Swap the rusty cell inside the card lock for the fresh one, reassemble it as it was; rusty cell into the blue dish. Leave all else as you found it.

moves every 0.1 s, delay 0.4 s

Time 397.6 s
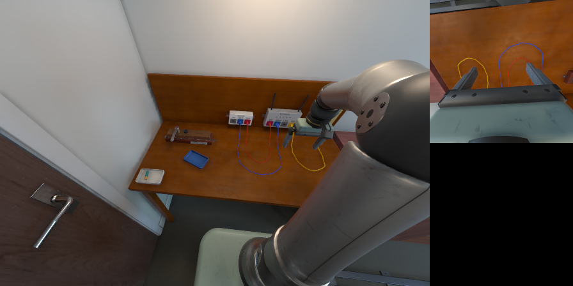C548 R588617350500600500401500510110e549523277

hold
B500500504
B500500514
B500500528
B500500541
B500500552
B500500561
B500500568
B500500572
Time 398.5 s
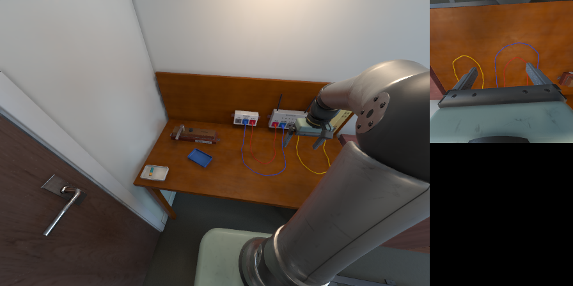C548 R588617350500600500401500510110e549523277

B500500572
B500500570
B500500565
B500500558
B500500548
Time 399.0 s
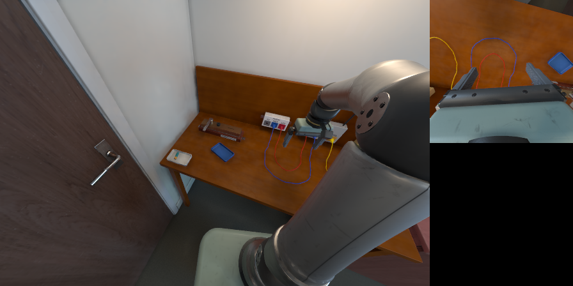C548 R588617350500600500401500510110e550523276

B500500536
B500500523
B500500510
hold
hold
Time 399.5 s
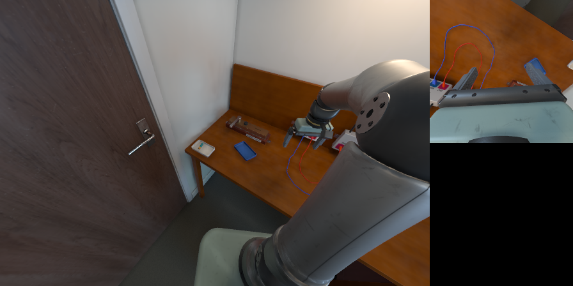C548 R588617350500600500401500510110e549523277

hold
hold
R497501505
R494502513500501500500
R488503524501502500500
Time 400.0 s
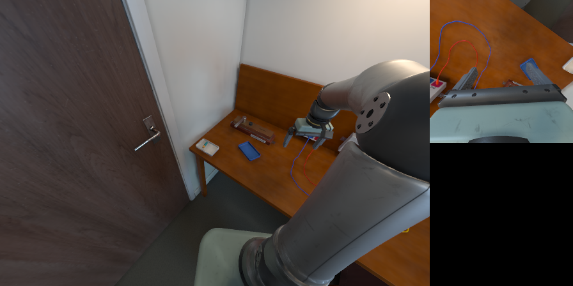C548 R588617350500600500401500510110e549523277

R483504534502504500500
R478506545503507499500
R474508553504510499460
R473508555505510499460
R473509555505510499460
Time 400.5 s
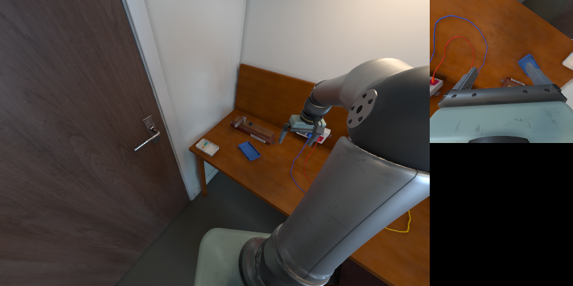C548 R583619360500600501401500514110e549525283

R473509556505511499500
R474510556505511498500
R475511556505510498500
R475512556505510498500
R475513556505510498500
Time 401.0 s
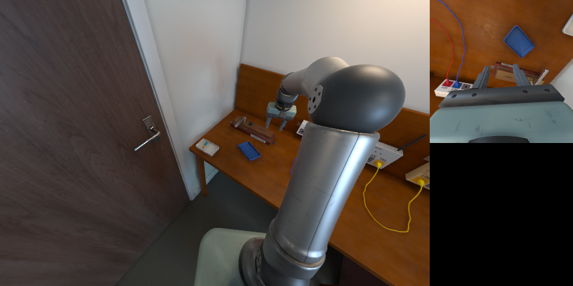C548 R570623387503600508405500531052e548531298

R475514555505510498500
R477516554505511498500
R479519552504510497500
R483521545503507498500
R489522536503505498500
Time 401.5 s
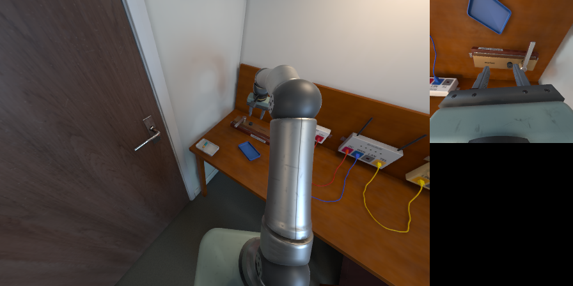C548 R555629418509599515413500549052e542546320

R496518521502503499500
R499514510
R502507503
R501502501
hold
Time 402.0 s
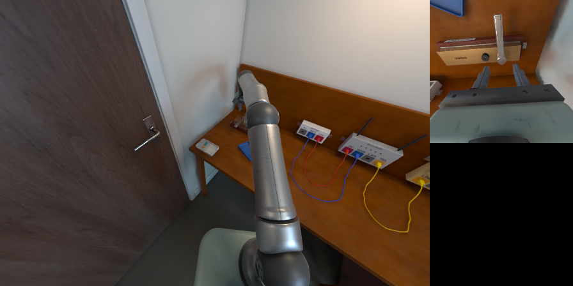C548 R546640442515597518421501561052e535572340

hold
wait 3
R501504500
R503510500
R505517500
R505521500
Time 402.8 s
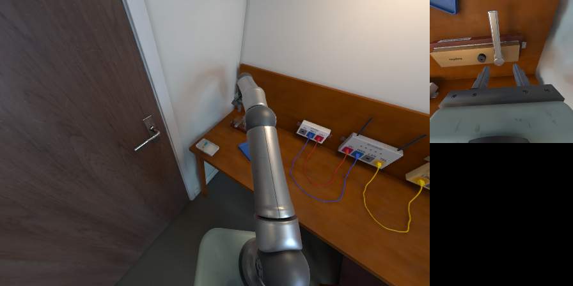C548 R546643443515597519421500562052e535577342

R504522501
R503519503
R503517503
R502515503
R501510502501500500500
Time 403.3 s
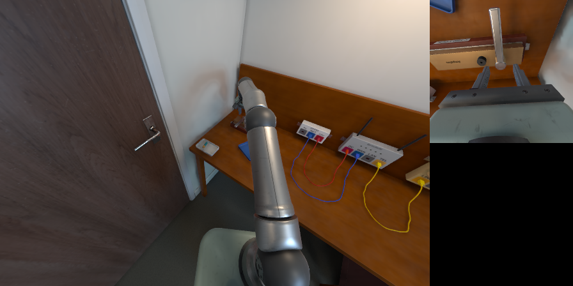C548 R548650443515597519421500562052e536578343

R501506501
R500502500
R500501500
R500500500500500500460
R500500500500500500460
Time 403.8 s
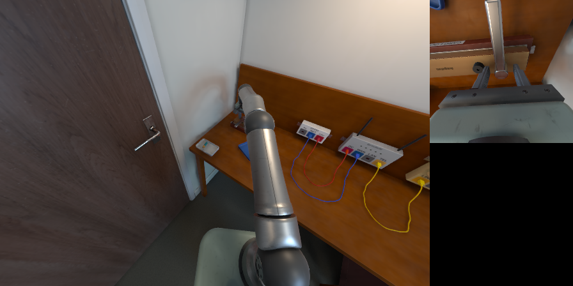C548 R549658445515597519421500562052e537583345

R500500500500500500460
R500500500500500500490
R500500500500500500490
R500500500500500500490
hold
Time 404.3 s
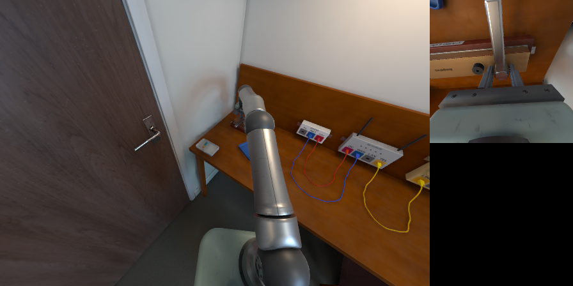C548 R550659445515597519421500562028e537583345

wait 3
R500497500
R500493500
R500488500
R500483500
R500478500
R499484500
R500490500
R500489499
R500494499
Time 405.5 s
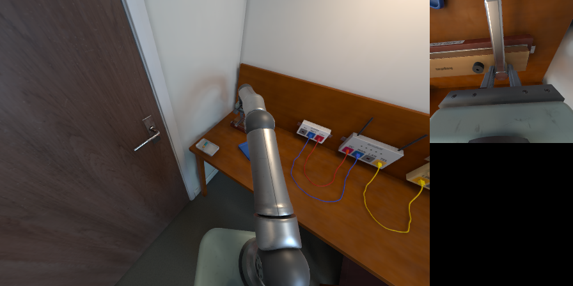C548 R550654445515597520421500562028e537581345

hold
R500500500
hold
hold
R496496498
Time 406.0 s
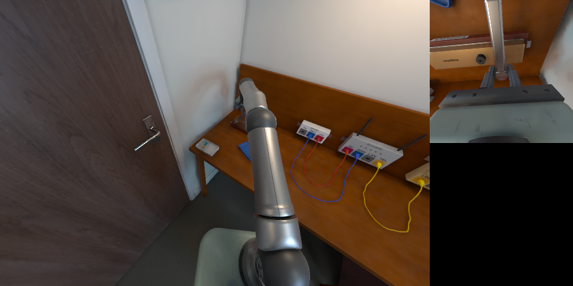C548 R550649445515597520421500562028e537580344

R490492496
R478492491502500498500
R468497487504500496500
R459505484505500496500
R457515484505500496500
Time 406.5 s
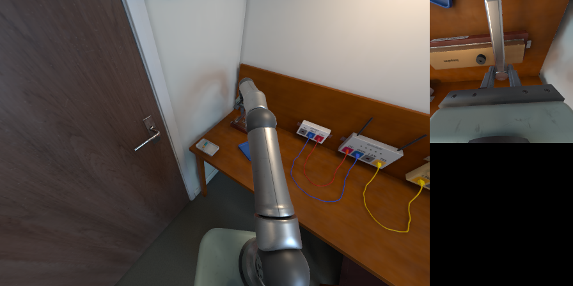C548 R549649445515597519421500562028e536579344

R460524485505501495500
R466532487506500496500
R477538491505500496500
R487538495504500497500
R494531498
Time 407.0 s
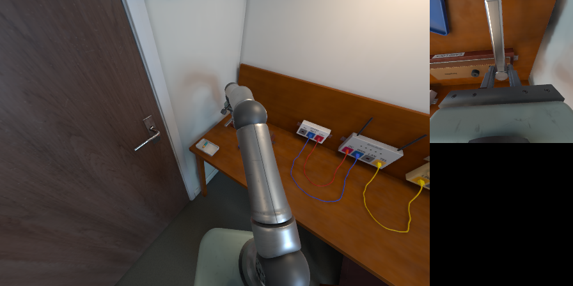C548 R531651438521594527421500562028e522568336

R499520499
R500513500500500500500
R500508500
R500503500
hold
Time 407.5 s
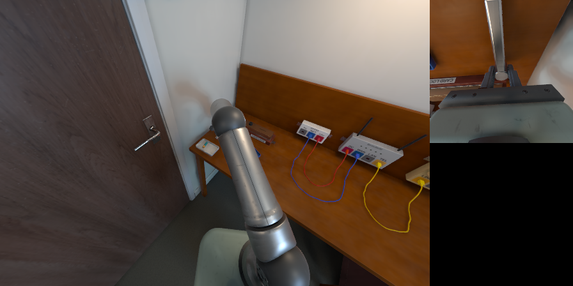C548 R520669434527590534421500562028e509572335

hold
R500502500500500500518
hold
hold
hold
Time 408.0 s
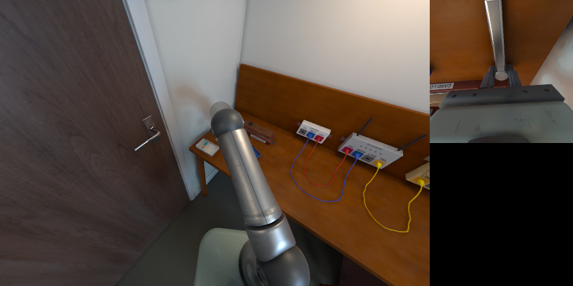C548 R520673434527590534421500562028e509574336

R500496500
R500491500
R500481499500502500500
R501471499499505500500
R504466499498513502500
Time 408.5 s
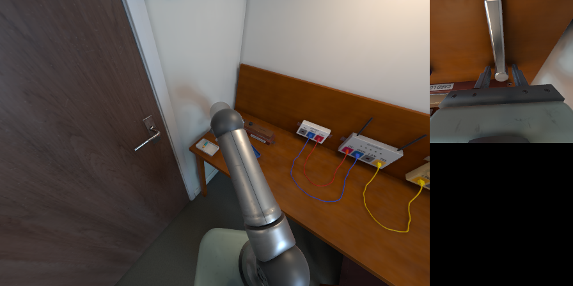C548 R520673434527590534422500562046e509575336

R509470498497526504500
R513475498496536505494
R516479498496539506500
R520482499497539507500
R522485499498538508500
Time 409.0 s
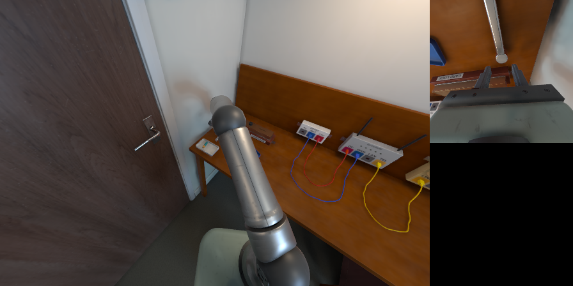C548 R521660433530591528432499573046e509570334

R523488500499538508500
R524490500501539507500
R525494501502539507500
R525495502503539507500
R526497503503539507500
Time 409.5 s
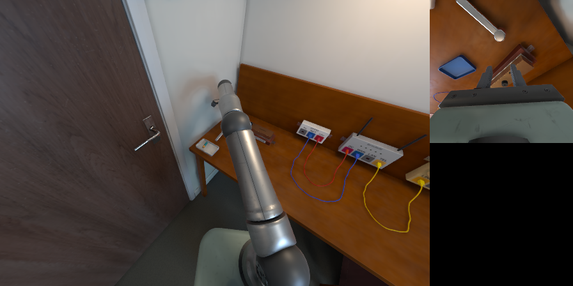C548 R531649433527596501499500600040e517581341

R525499503504538506500
R526502504506539505500
R525503504507539504500
R524506504506536503500
R522511505505531502500
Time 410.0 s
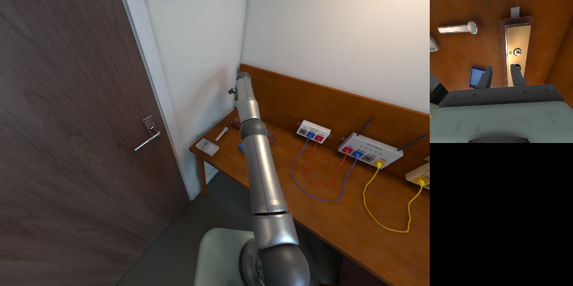C548 R545646434510599491568500573040e535595349

R516512504504522501500
R509513501503511500500
R503510500
hold
R500501501500500500500
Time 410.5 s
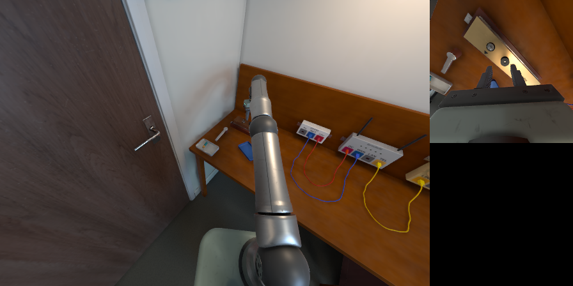C548 R558650436500600498599500516040e543590347

hold
R500500500
hold
hold
hold
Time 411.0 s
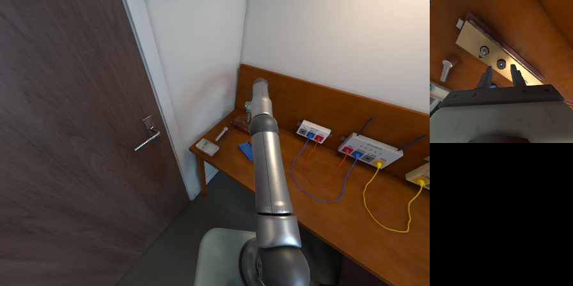C548 R559653436500600500600500510040e543589347

R500504500
R500509500
R499513500
R500514500
R500511500
R500507500
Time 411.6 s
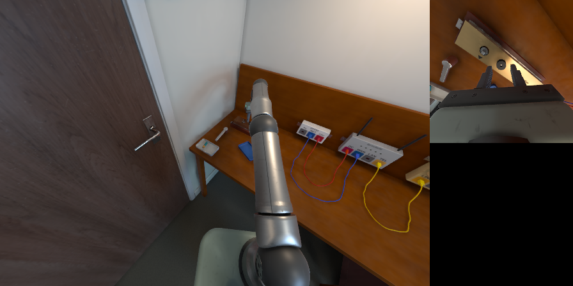C548 R559654436500600500599500510040e542589347

hold
R500501500500500500460
hold
hold
hold
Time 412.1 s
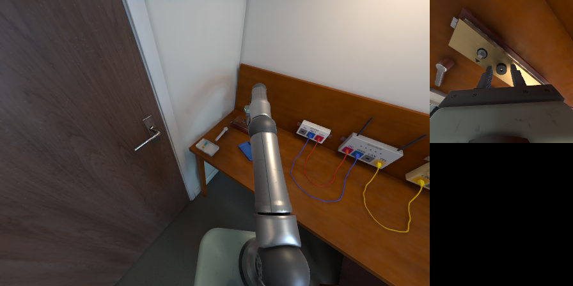C548 R559660436500600500599500510040e542591348

R500500500500498500500
R500500500500487500500
R500500500500473500500
R500500500500460500500
R500500500500450500500
R500500500500446500500
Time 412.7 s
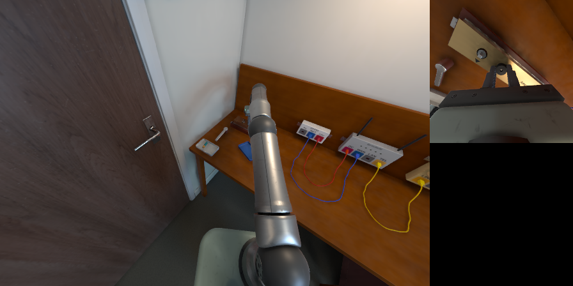C548 R559660436500600500599500511023e542591348

R500500500500445500500
R499500500500445500500
R499500500500445500500
R500500500500445500500
R500500500500445500500
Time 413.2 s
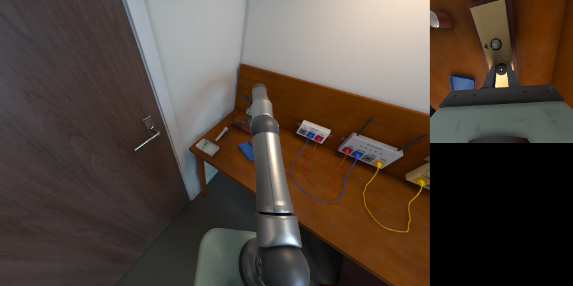C548 R559660436500600500554500584023e545590347

R500500500500445500500
R499500500500444500500
R499500500500445500500
R499500500500445500500
R500500500500445500500
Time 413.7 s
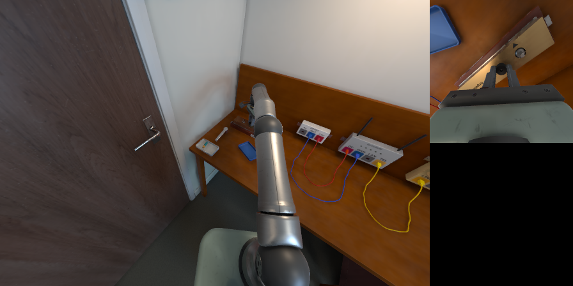C548 R559660436500600500463500593023e547590347

R500500499500445500500
R500500499500445500500
R500500500500445500500
R500500500500445500500
R500500500500445500500
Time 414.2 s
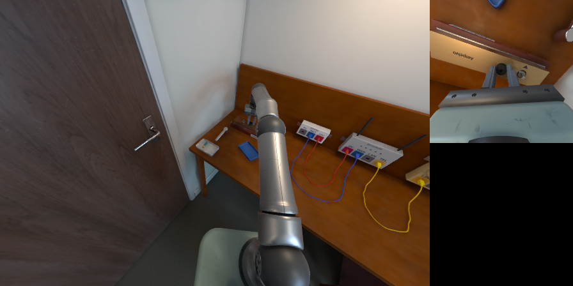C548 R559660436500600500401500513023e549590347

R500500500500445500500
R500500500500445500500
R500500500500445500500
R500500500500444500500
R500500500500444500500
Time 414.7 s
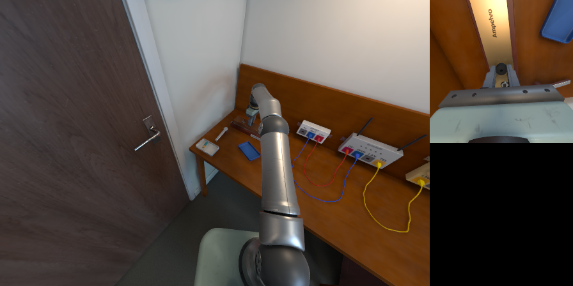C548 R559660436500600500440500420023e552590347

R500500500500445500500
R500500500500445500500
R500500500500447500500
R500500500500455500500
R500500500500466500500
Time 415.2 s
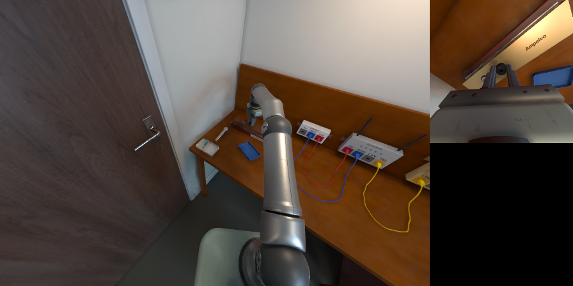C548 R559660436500600500540500408023e554590346

R500500500500482500500
R500500500500494500500
hold
hold
R500500500500501500512
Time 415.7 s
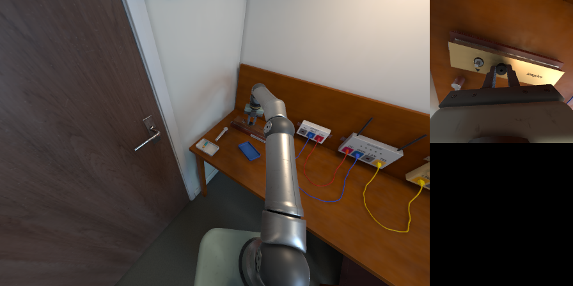C548 R559660436500600500597500474023e556590346

hold
hold
hold
R500500500500502500500
R500500500500513500500
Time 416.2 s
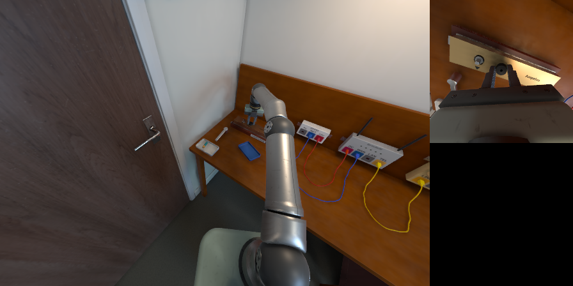C548 R559660436500600500598500479035e556591346

R500500500500527500500
R499500500500540500500
R500500500500550500500
R500500500500554500500
R500500500500555500500
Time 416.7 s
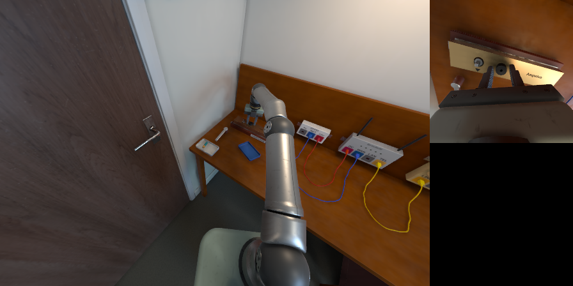C548 R559660436500600500594500465035e556590346

R500500500500555500500
R500500500500555500500
R500500500500555500500
R499500500500555500500
R500500500500555500500
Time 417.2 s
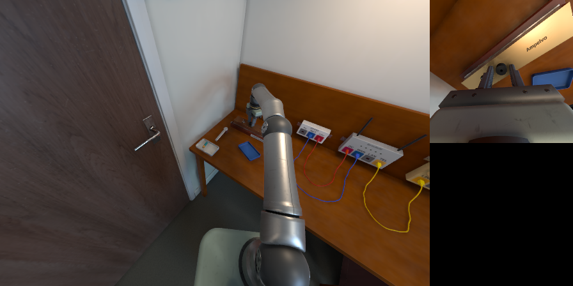C548 R559660436500600500524500403035e554590346

R500500500500555500500
R500500500500555500500
R500499500500555500500
R501500500500555500500
R500500500500555500500
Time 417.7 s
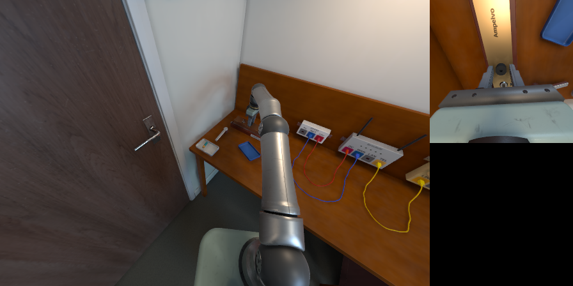C548 R559660436500600500427500432035e551589347

R500500500500555500500
R500500500500555500500
R500501500500555500500
R500500499500555500500
R500500499500555500500
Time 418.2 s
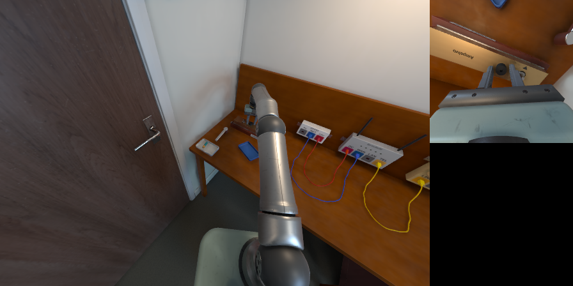C548 R559660436501600500408500540035e548590347

R500500500500555500500
R500500501500555500500
R500500500501555500500
R500501500501555500500
R500500500500555500500
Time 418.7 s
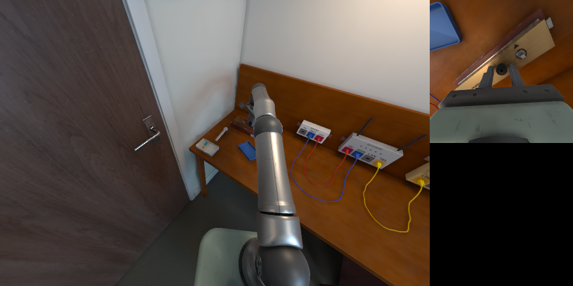C548 R559660436500600500479500598035e546590347

R500500500500555500500
R499500500500554500500
R500500500500545500500
R501501500500533500465
R500500500500518500500
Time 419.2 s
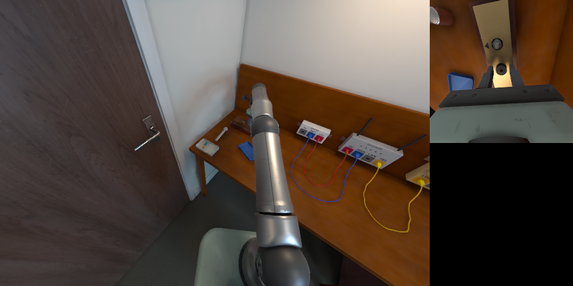C548 R559660436500600500575500566035e544590347

R500500500500506500500
hold
hold
hold
R500499500500487500500
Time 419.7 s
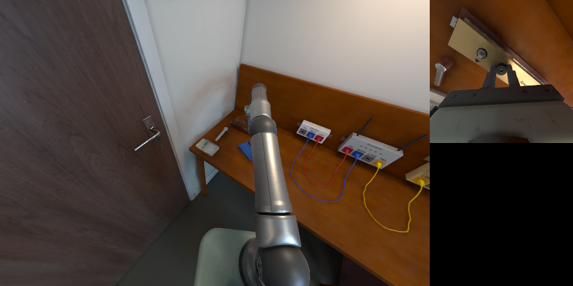C548 R559660436500600500600500510023e542591348

R500499500500472500500
R500499500500459500500
R500499500500449500500
R500499500500445500500
R499498500500445500500
R499498500500445500500
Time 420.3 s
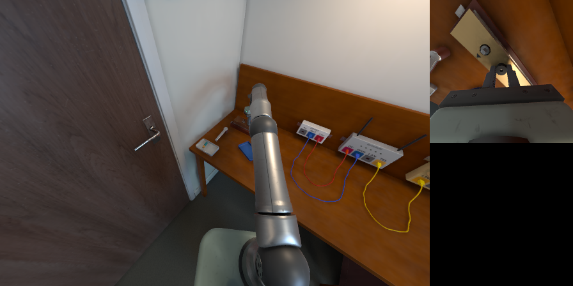C548 R559660436500600500593500538023e543591348

R499498500500445500500
R499498500500445500500
R499498500500445500500
R499498500500445500500
R499497499500445501500
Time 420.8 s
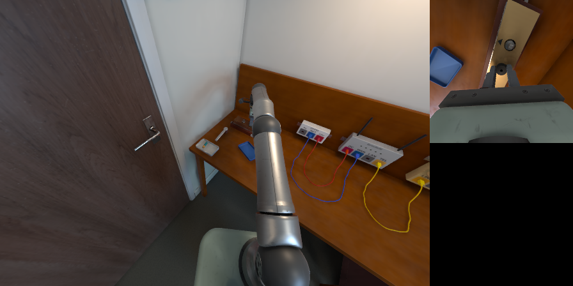C548 R559660436500600500504500600023e545590347

R499498499500445501500
R499498499500445500500
R499498499500444500500
R499498499499445500500
R500498499499445500500
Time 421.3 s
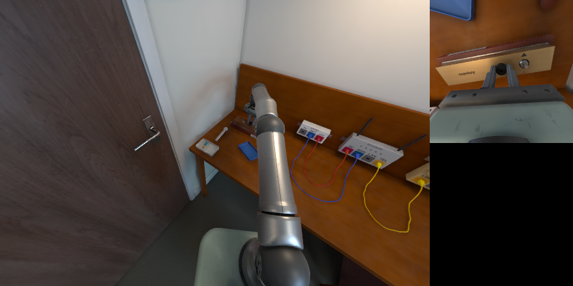C548 R559660436500600500421500562023e548589347

R500498499500445500500
R500498499500445500500
R500498499500445500500
R500498499500445500500
R500497499500445500500
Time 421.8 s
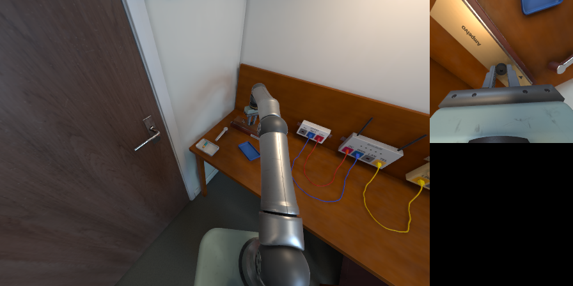C548 R559660436500600500408500461023e550590347

R500498499500445500500
R500498500500445500500
R500498500500445500500
R500498500500445500500
R500497500500445500500
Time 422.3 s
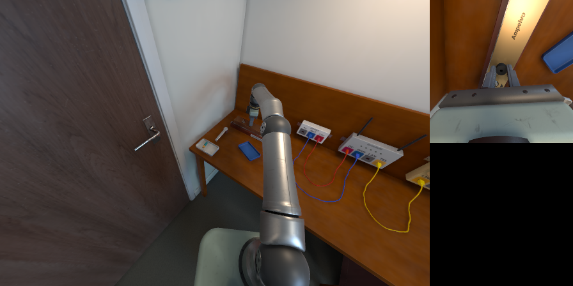C548 R559660436500600500499500400023e553589346

R500497500500446500500
R500497500500455500500
R500498500500467500500
R500498500500481500500
hold
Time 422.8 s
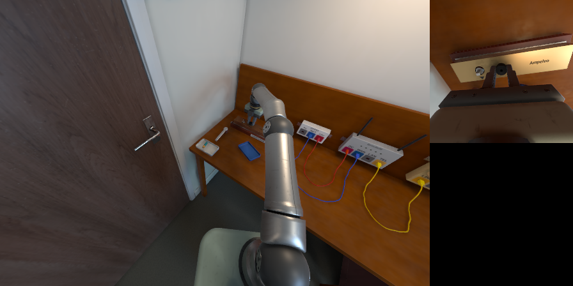C548 R559660436500600500580500441023e555590346

hold
R500498500500500500512
hold
hold
hold
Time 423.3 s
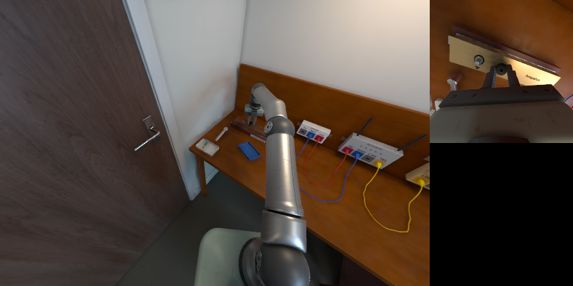C548 R559660436500600500598500479023e557591346

R500501500500503500500
R500500500500514500500
R500500500500527500500
R500500500500540500500
R500501499500550500500
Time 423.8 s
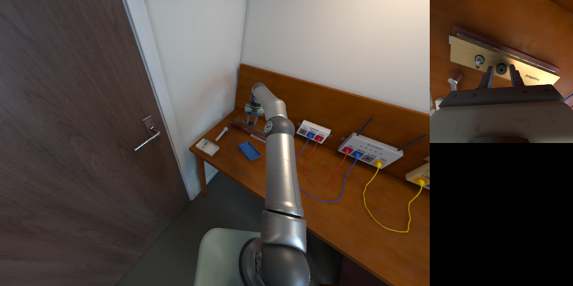C548 R559659436500600500598500478035e556591346

R500501499500554500500
R500500500500555500500
R499499500500555500500
R500499500500555500500
R501500500500555500500
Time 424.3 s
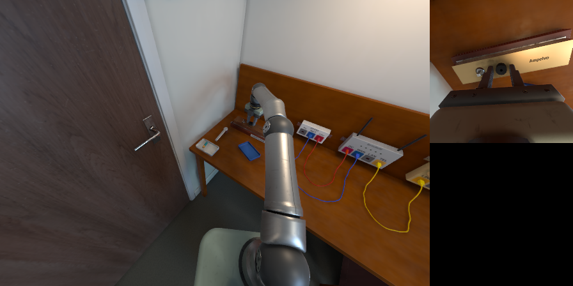C548 R559659436500600500561500421035e555590346

R500501500500555500500
R500500500500555500500
R500500500500555500500
R500501500500555500500
R499500500500555500500
